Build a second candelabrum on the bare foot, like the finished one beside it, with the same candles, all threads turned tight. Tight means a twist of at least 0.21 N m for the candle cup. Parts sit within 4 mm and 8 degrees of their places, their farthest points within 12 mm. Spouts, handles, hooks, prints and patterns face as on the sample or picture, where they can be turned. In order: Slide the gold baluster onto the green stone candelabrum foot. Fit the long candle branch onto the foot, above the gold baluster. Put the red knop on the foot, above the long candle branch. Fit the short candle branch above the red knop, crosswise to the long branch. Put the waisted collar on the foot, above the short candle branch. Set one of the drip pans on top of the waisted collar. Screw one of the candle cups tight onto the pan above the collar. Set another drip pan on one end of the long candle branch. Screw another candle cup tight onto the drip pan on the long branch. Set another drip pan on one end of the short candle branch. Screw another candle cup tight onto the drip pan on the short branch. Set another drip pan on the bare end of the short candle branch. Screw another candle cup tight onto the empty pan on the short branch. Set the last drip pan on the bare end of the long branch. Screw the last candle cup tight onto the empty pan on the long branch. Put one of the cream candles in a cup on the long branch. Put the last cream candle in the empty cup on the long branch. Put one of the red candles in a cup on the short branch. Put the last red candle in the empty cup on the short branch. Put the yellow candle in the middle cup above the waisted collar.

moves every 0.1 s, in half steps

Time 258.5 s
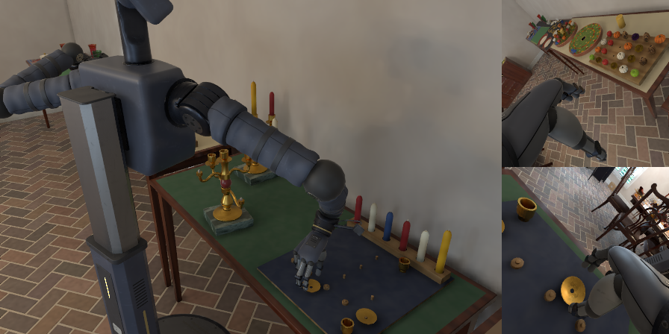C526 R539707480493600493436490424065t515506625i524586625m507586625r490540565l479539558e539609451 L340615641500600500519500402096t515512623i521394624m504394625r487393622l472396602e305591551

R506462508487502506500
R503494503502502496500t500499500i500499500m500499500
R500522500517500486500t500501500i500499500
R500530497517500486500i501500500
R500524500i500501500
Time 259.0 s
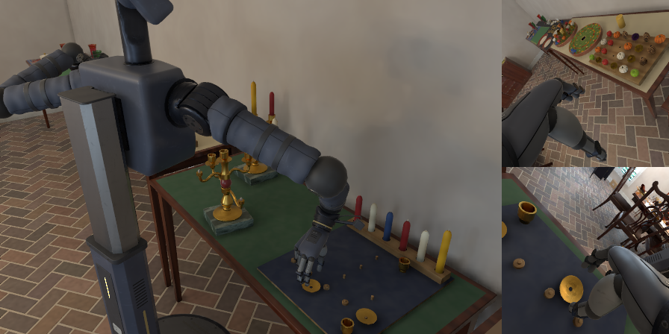C526 R540707481497600497435496424063t515507624i524585625m507585625r490540566l478539559e539607449 L340615641500600500519500402096t515512623i521394624m504394625r487393622l472396602e304591551

R500512500503500497500
hold
R500500500
hold
hold
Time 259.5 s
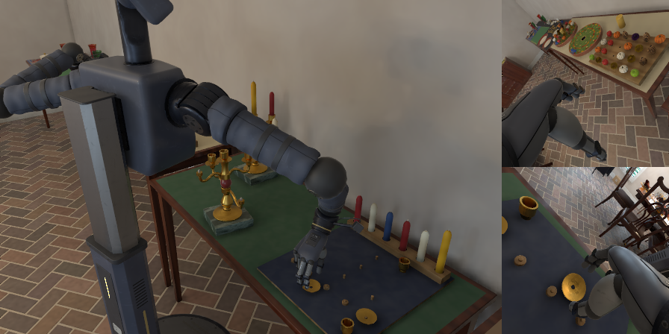C526 R540708481498600498435497424063t515508624i524586625m507585625r490540566l478539559e539608449 L340615641500600500519500402096t515512623i521394624m504394625r487393622l472396602e304591551

R500508500
R500516500
R500522500
R500524500
R500522500
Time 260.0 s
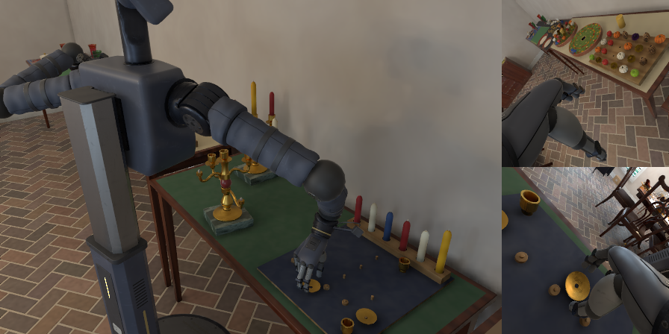C526 R540713481498600498435497424062t515508624i524586625m507585625r490540566l478539559e539611451 L340615641500600500519500402096t515512623i521394624m504394625r487393622l472396602e304591551

R498518501
R500514500
R500508500
hold
hold
hold
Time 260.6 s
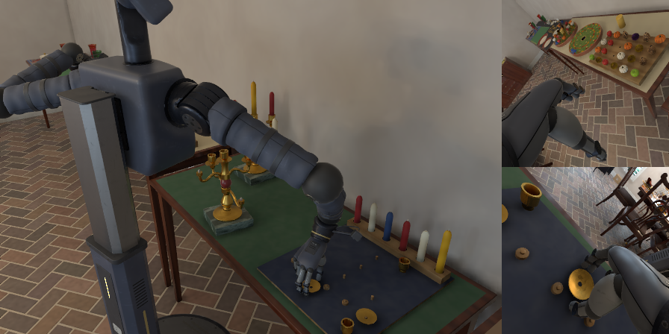C526 R540715481499600498435498424062t515508624i524586625m507585625r490540566l478539559e538613452 L340615641500600500519500402096t515512623i521394624m504394625r487393622l472396602e304591551

Rt500506500i500495500m500495500
hold
Ri500495500m500495500
Rt500505500i500495500m500495500
Rt500505500i500495500m500495500
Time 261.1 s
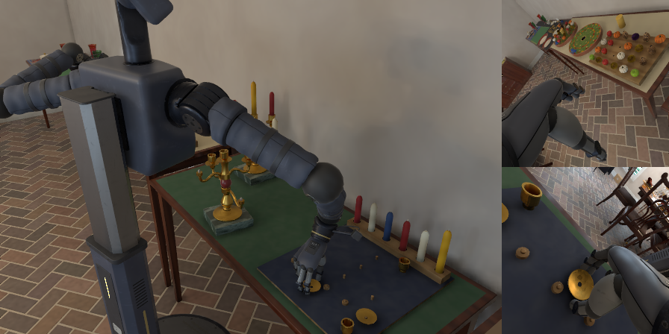C526 R540715482499600499435498424053t515511624i524579625m507578625r490540566l478539559e538613452 L340615641500600500519500402096t515512623i521394624m504394625r487393622l472396602e304591551

Rt500505500i500495500m500495500
Rt500505500i500495500m500495500
Rt500501500i500495500m500498500
Rt500504500i500499500m500499499
Rr500500498l501500499
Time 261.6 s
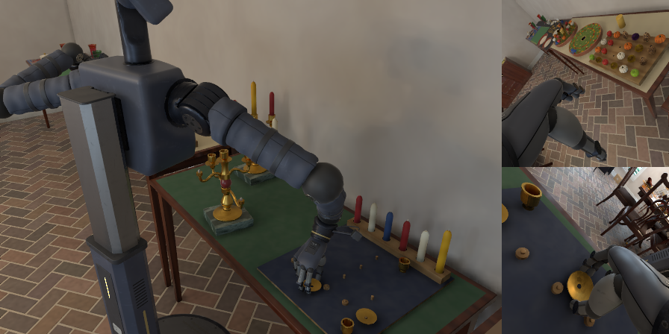C526 R540715481499600499435498424049t515511624i524575626m507575625r490540566l478539559e538613452 L340615641500600500519500402096t515512623i521394624m504394625r487393622l472396602e304591551

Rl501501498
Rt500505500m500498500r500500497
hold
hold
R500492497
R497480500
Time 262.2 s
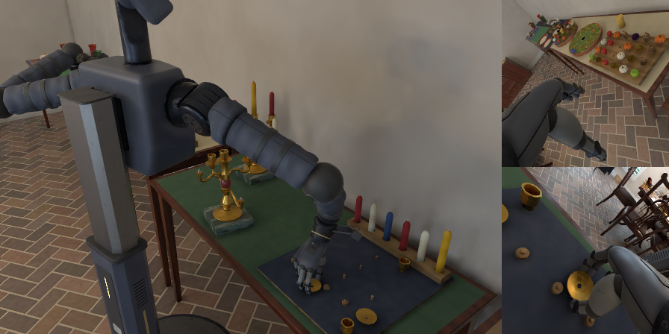C526 R540715481499600498435498424049t515512624i524576626m507575625r491540563l479540557e538612452 L340615641500600500519500402096t515512623i521394624m504394625r487393622l472396602e304591551

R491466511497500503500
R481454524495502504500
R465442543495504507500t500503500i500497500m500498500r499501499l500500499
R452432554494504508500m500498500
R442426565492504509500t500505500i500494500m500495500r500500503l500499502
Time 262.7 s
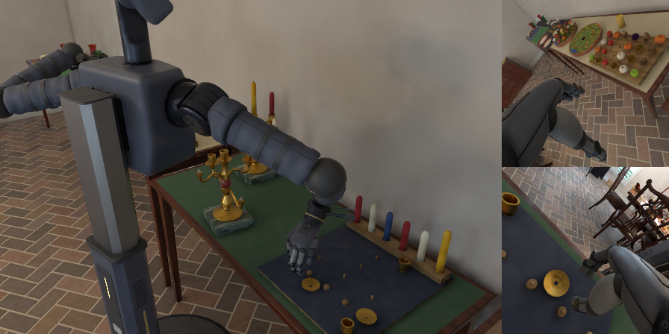C526 R533701489494600495433492426041t515516624i524573626m506572625r490541562l479540557e540609452 L340615641500600500519500402096t515512623i521394624m504394625r487393622l472396602e304591551

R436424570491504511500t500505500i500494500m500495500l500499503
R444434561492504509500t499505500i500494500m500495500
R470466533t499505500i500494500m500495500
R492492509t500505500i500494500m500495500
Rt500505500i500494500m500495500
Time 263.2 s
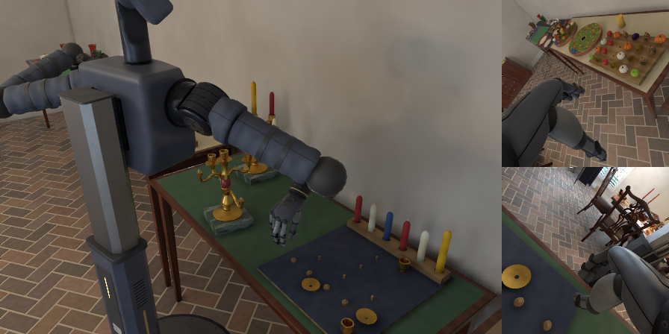C526 R522689501489599490432485428026t515523624i524564626m506564625r490540566l479539560e541611457 L340615642500600500519500402096t515512623i521394624m504394625r487393622l472396602e304591551

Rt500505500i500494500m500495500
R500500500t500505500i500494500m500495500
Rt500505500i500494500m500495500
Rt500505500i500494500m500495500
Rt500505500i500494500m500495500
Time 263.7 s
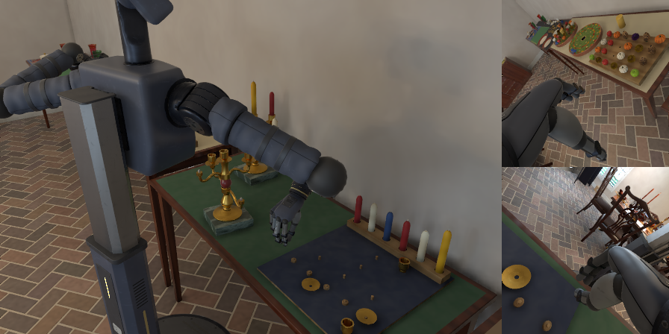C526 R522689501489599490432485428011t515531624i524555626m506557625r490540566l479539560e541611457 L340615641500600500519500402096t515512623i521394624m504394625r487393622l472396602e304591551

Rt500505500i500495500m500495500
R500498500t500497500i500509500m500509500
R502490499498500501500t500488500i500518500m500519500
R508484494493498504500t500479500i500528500m500522500
R520486480485496510500t500478500i500526499m500522500
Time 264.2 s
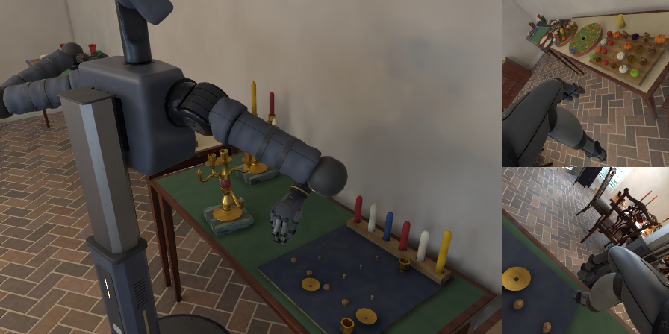C526 R522687500487598488433482428031t515523625i524569626m507570626r490540566l479539560e541611457 L340615641500600500519500402096t515512623i521394624m504394625r487393622l472396602e304591551

R534498466482496513500m500515500
R549526453490494506500
R556552445503494497500
R552566440515496487500
R543570445524498479500
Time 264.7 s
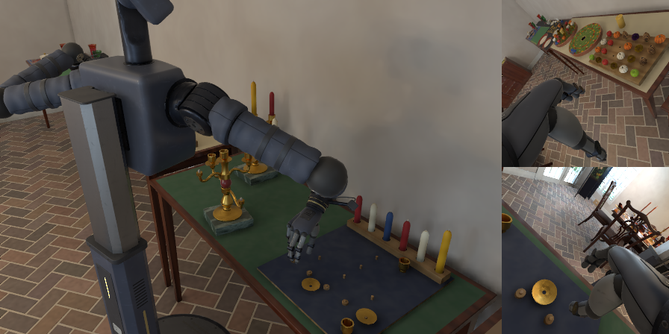C526 R535695488486598484436479426062t515508625i524585625m507585625r490540566l479539560e541610454 L340615641500600500519500402096t515512623i521394624m504394625r487393622l472396602e304591551

R532564457524500479500
R521552472518500484500
R510536487509500489500
R503522495
R500510500502500499500
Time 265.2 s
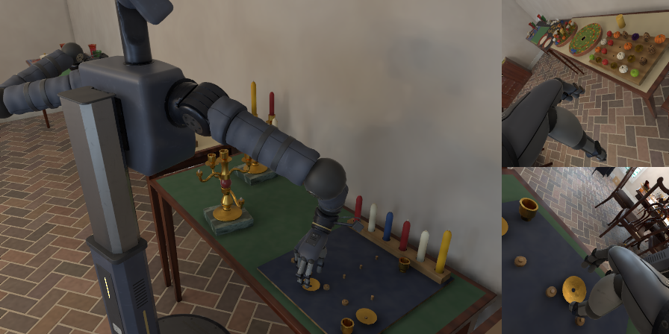C526 R540708481498600498435497424062t515508625i524585625m507585625r490540566l479539560e539608449 L340615641500600500519500402096t515512623i521394624m504394625r487393622l472396602e304591551

hold
R500500500
hold
R500502500
R498508504
R500516506
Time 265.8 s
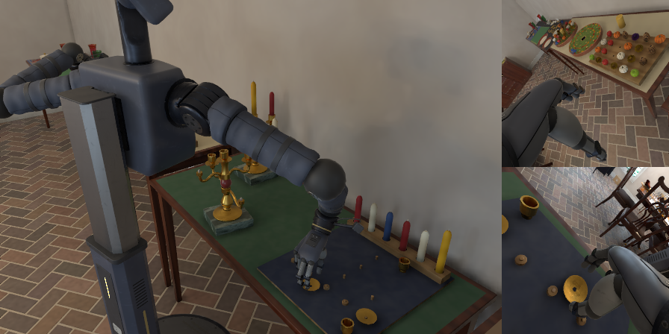C526 R540709482498600498435498424062t515508625i524585625m507585625r490540566l479539560e539609449 L340615641500600500519500402096t515512623i521394624m504394625r487393622l472396602e304591551

R500522506
R498522504
R498520501
R498518501
R501512502
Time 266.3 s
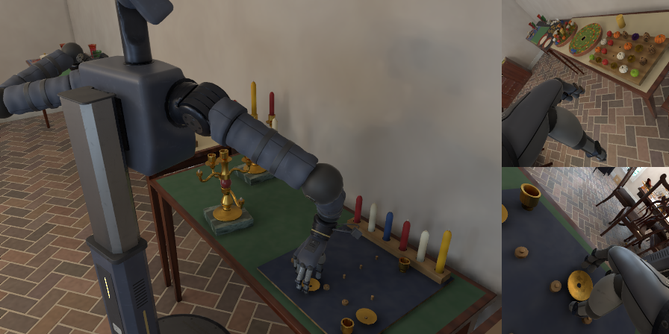C526 R540715482498600498435498424062t515508625i524585625m507585625r490540566l479539560e538613452 L340615641500600500519500402096t515512623i521394624m504394625r487393622l472396602e304591551

R501506502
hold
R500502500
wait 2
R500502500498500501500t500505500i500495500m500495500
hold
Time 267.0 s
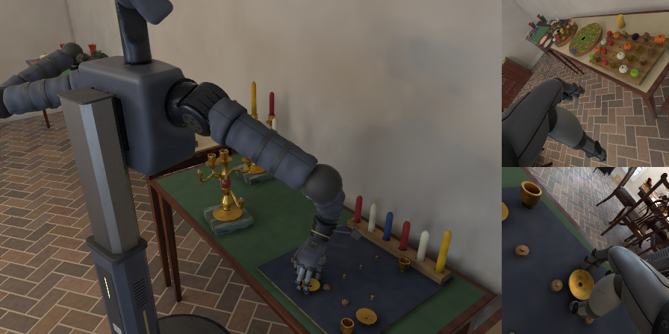C526 R540715483499600498435498424059t515509625i524583625m507583626r490540566l479539560e538614452 L340615641500600500519500402096t515512623i521394624m504394625r487393622l472396602e304591551

Ri500495500m500495500
Ri500495500m500495500
Rt500504500i500495500m500495500
Rt500505500i500495500m500495500
Ri500495500m500494500
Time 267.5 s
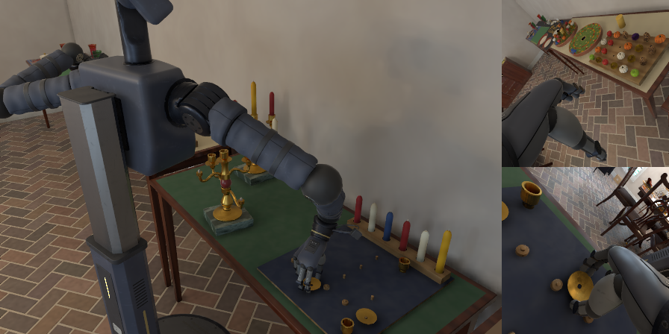C526 R540715483499600498435498424050t515511625i524576625m507575626r490540566l479539560e538614452 L340615641500600500519500402096t515512623i521394624m504394625r487393622l472396602e304591551

Rt500505500i500495500m500494500
Rt500501500i500495500m500499500
Rt500504500i499500500m500499499l500500499
Rr500500498l500500498
hold
Rr500500498l500500498
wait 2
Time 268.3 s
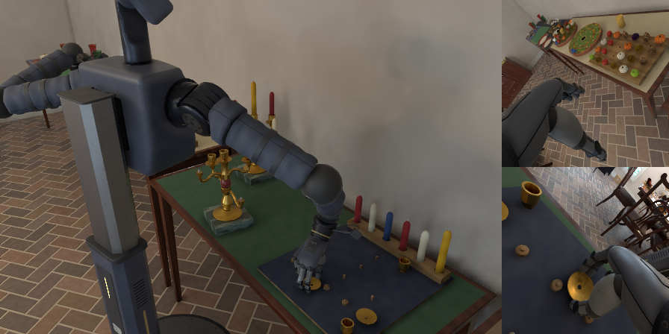C526 R540715483499600498435498424049t515510625i523575626m507574625r490540563l478539557e538614452 L340615641500600500519500402096t515512623i521394624m504394625r487393622l472396602e304591551

R499492498
R498480501
R492464512
R481452524500500503500
R465440543498502504500
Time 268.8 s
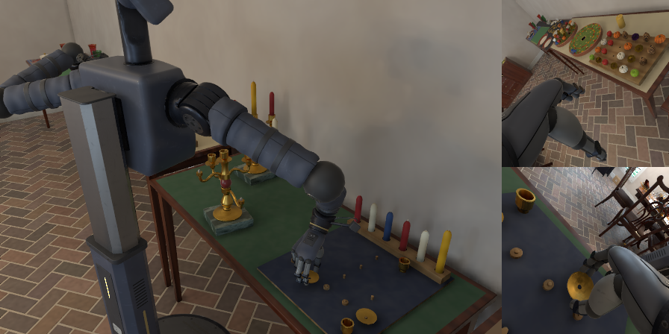C526 R538708485498600498435497424049t515511625i523575626m507574625r490540563l478539557e539610451 L340615641500600500519500402096t515512623i521394624m504394625r487393622l472396602e304591551

R453430559497502505500
R445422568497500505500
R440420572498500507500
R437420574498502507500e513506534
R437420577498502507500
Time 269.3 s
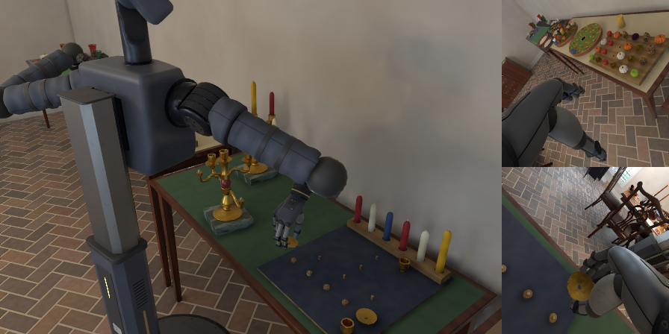C526 R523688503493600496434492425049t515511625i523575626m507574625r490540563l478539557e541610456 L340615641500600500519500402096t515512623i521394624m504394625r487393622l472396602e304591551

R436420576498502507500
R434422574500502506500
R433422573500502506500e513514562
R432422571501504504500e517502572
R428424569501504504500e519492581
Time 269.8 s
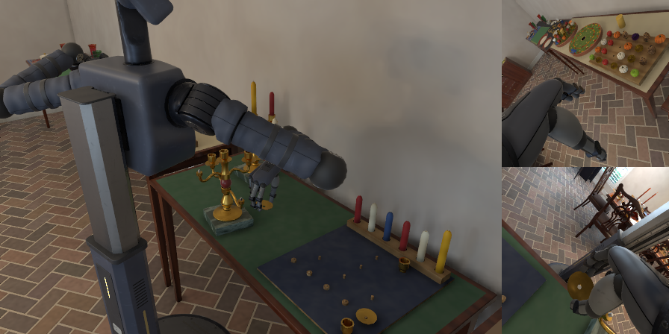C526 R504666522489599495433489426049t515511625i523575626m507574625r490540563l478539557e544614472 L340615641500600500519500402096t515512623i521394624m504394625r487393622l472396602e304591551

R425426569503504503500e514492591
R419430569e506500597
R415434567
R411440565500498500500
R408450565499494498500e479496626
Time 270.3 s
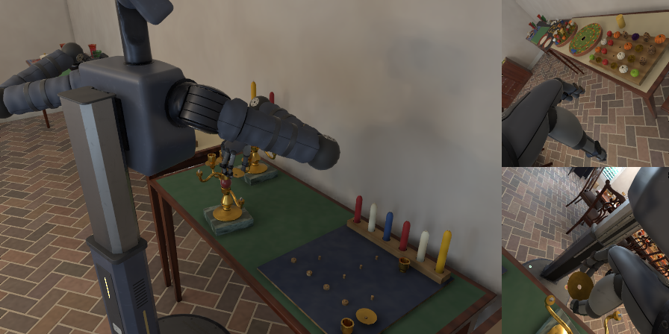C526 R482647540488599496433489427049t515511625i523575626m507574625r490540563l478539557e544614500 L340615641500600500519500402096t515512623i521394624m504394625r487393622l472396602e304591551

R408466565496492495500e471480632
R410482567496492495500e454486628
R411506568499494493500t499503500i501498500r500501499l501501499e441500613
R416526568503498492500
R436538560506502492500
